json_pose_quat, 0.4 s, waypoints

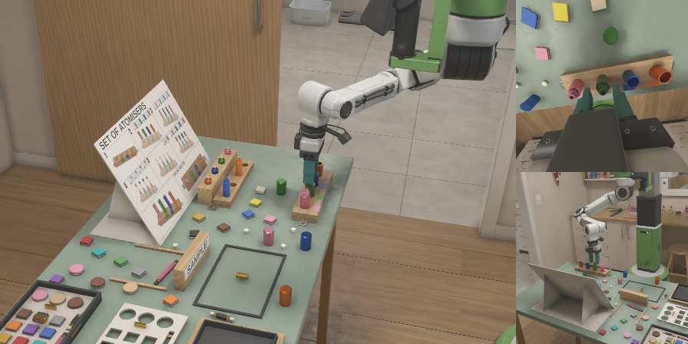R 671 -58 890, 0 0 -100, 6 -100 0, 38. Base. Camera 307 1515 1804, 27 -83 -49, -95 -32 2
{"arm": {"position": [0.671, -0.058, 0.890], "rotation": [0.000, -1.000, -0.031, -0.001], "gripper": 0.038}, "base": [0.000, 0.000, 0.000]}

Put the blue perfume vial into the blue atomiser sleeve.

{"arm": {"position": [0.721, -0.042, 0.929], "rotation": [0.000, -1.000, -0.031, 0.000]}}
